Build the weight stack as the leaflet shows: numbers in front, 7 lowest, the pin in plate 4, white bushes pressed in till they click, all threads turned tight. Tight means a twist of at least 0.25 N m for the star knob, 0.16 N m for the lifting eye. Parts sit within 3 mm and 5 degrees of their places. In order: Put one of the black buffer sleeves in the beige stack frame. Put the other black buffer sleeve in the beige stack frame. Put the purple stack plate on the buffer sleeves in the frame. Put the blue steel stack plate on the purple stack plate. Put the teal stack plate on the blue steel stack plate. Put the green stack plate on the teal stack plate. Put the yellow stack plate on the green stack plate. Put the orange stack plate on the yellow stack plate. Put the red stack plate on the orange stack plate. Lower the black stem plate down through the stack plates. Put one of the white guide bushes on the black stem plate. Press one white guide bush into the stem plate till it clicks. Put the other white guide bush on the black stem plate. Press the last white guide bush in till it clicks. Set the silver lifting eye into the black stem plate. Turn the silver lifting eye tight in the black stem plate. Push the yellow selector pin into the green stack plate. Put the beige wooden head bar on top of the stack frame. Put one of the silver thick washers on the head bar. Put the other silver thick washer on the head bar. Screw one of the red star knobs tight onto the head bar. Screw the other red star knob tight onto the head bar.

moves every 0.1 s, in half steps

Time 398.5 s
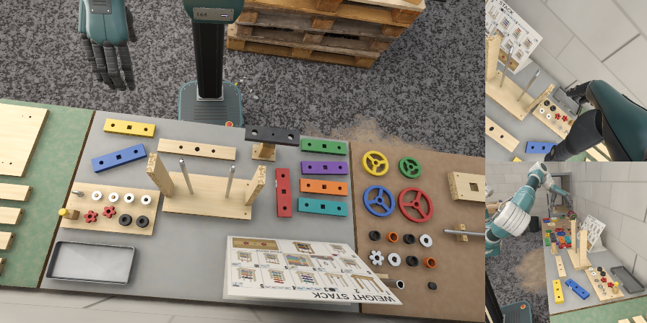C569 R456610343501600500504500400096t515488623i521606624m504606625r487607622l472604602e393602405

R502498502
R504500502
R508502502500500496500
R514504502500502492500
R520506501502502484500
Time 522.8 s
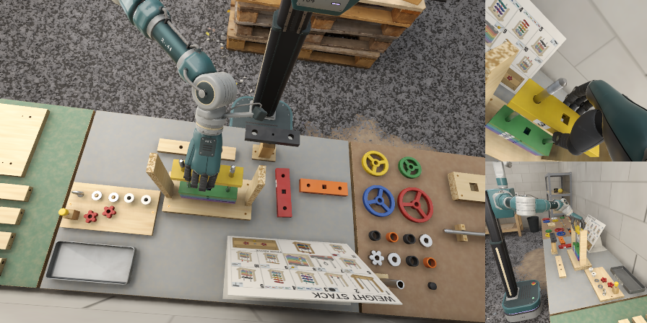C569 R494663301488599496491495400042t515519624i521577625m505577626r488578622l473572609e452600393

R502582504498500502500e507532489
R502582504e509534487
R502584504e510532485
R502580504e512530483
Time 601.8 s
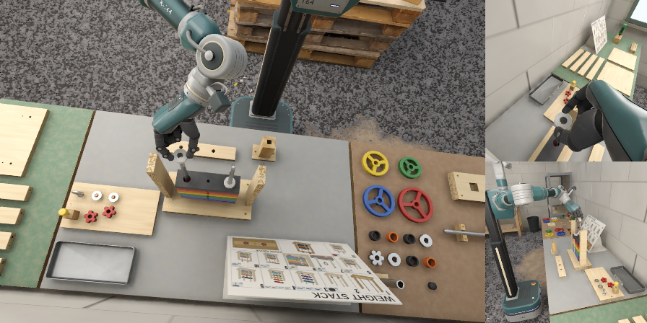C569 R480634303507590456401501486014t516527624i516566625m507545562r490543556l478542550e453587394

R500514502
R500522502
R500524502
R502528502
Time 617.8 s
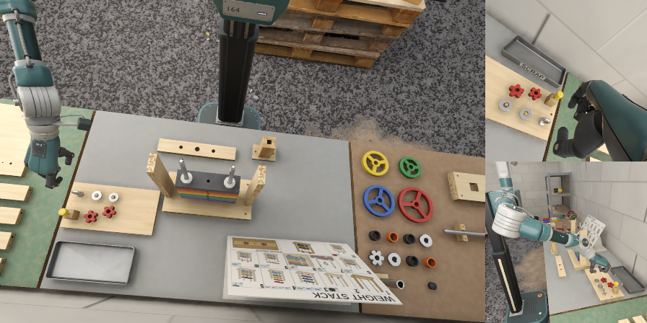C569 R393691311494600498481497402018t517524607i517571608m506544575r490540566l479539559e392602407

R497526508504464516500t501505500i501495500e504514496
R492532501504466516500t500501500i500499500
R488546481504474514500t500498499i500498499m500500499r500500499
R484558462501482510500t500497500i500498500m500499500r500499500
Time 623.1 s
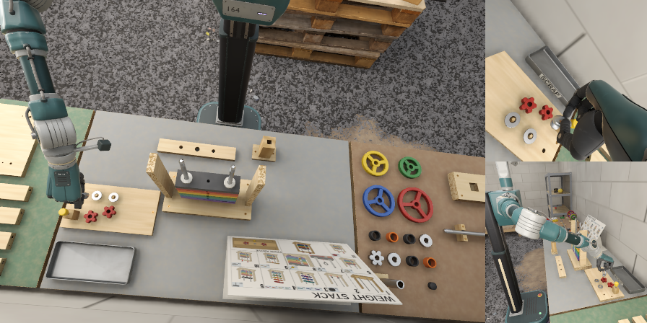C569 R404697294483598499507500400000t518536606i519554608m506545563r490542556l478542551e396608390

R585436466500502500500
R585434466
R585434466
R585436468e517476458
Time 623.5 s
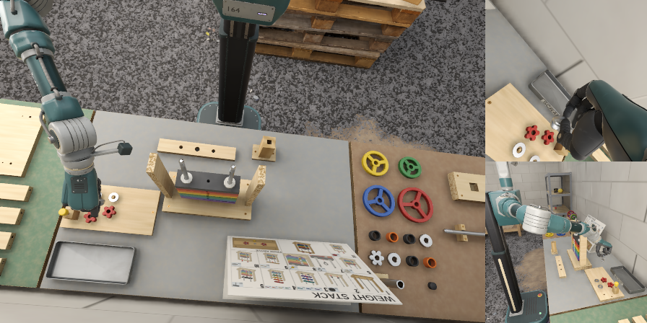C569 R420685287483598499506500400000t518536606i519554608m506545563r490543556l478542551e399606384

R585438470
R589442472500502500500
R594446475
R598452481500502500500
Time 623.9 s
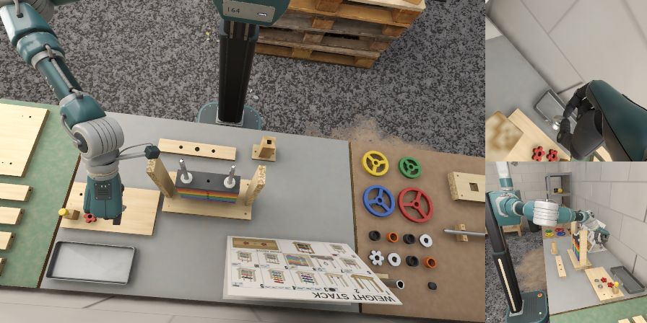C569 R441671280483599499505500400000t518536606i519554608m506545563r490543556l478542551e404602374

R601458487e536486446
R606466492502502500500
R608472496e542486447
R609482502500504500500e550490444
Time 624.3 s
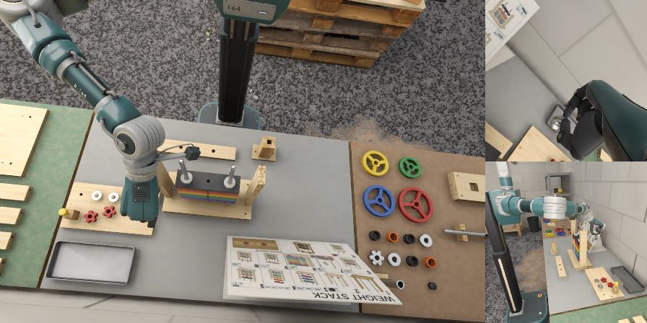C569 R463665278483599500504500400000t518536606i519554608m506545563r490543556l478542551e412599362

R609482504e550492448
R610486508500504500500e556494447
R608486512500504500500
R603490525500506500500
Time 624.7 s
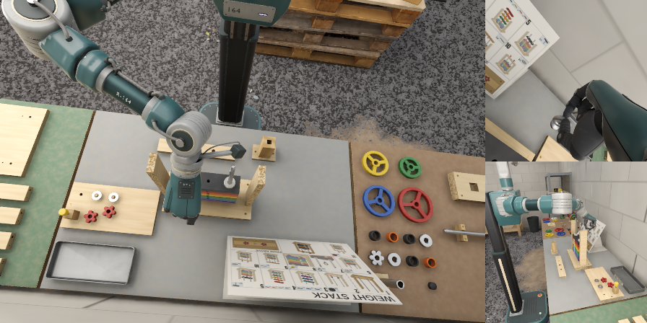C569 R485662279483599500500500400000t518536606i519554608m506545563r490543556l478542551e424597351

R591494542500508500500
R556498570500514500500e524498483
R522502588500518500500e500494500
R501510578500516500500
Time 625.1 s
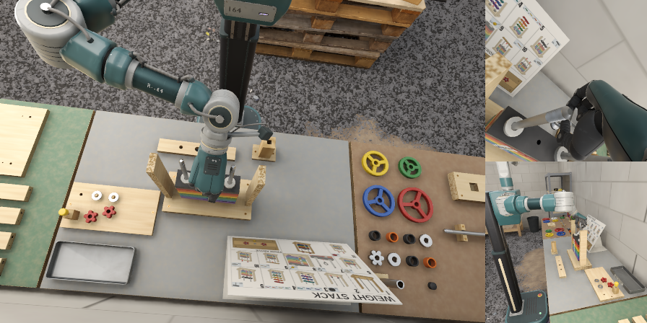C569 R496662294484599501490499401000t518536606i519554608m506545563r490543556l478542551e430597347

R496518557502510500500
R499524530
R502526514
R502518504
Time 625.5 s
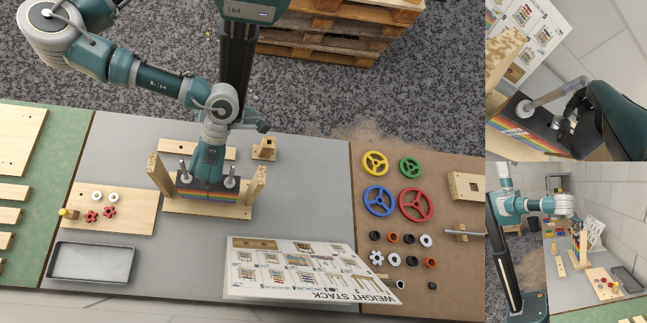C569 R495667300484599502487500401000t518536606i519554608m506545563r490543556l478542551e429600347

R502506502500502500500
hold
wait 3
R500498502
R498498500
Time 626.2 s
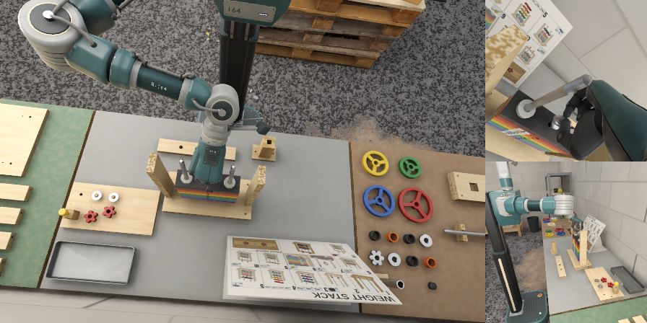C569 R495668299484599502486500401000t518536606i519554608m506545563r490543556l478542551e429600347

hold
hold
R502500502
hold
R504504502500498502500
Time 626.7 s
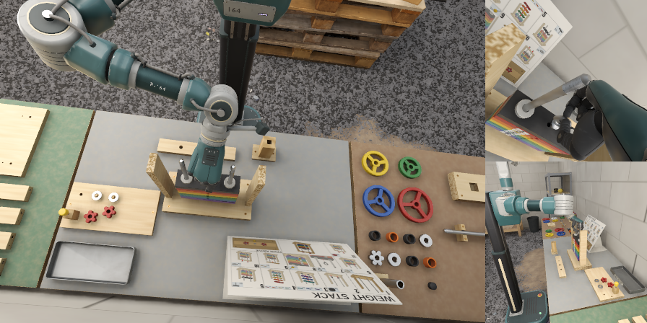C569 R494668299484599502486500401000t518536606i519554608m506545563r490543556l478542551e429600347

R504510502500496502500
R504514502500496500500
R502512502
R502508502
